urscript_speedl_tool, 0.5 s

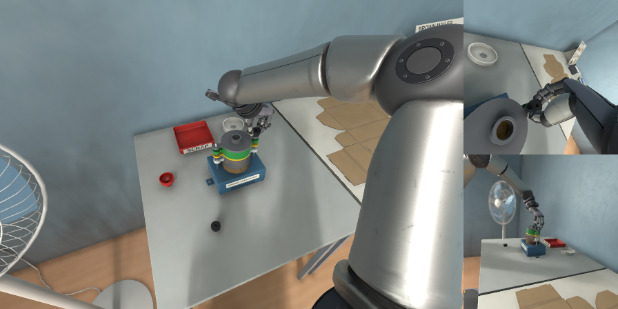R 69 408 463, 0 100 0, 73 0 69, 19, tips 14 22 104, 19 54 105, 4 53 105, -8 34 50. Base. Head -22 48. Camera 581, 0 74 67, 100 0 0

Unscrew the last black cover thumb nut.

speedl(in_tool([0.000, 0.000, -0.001, 0.00, 0.00, -1.59]), a=5)
rq_move(241)
set_thumb([-0.003, 0.000, 0.000])
set_index([0.000, 0.000, 0.000])
set_middle([0.000, 0.000, 0.000])
set_ring([0.000, 0.002, -0.003])
set_base([0.000, 0.000, 0.000])
set_head([0.00, 0.00])
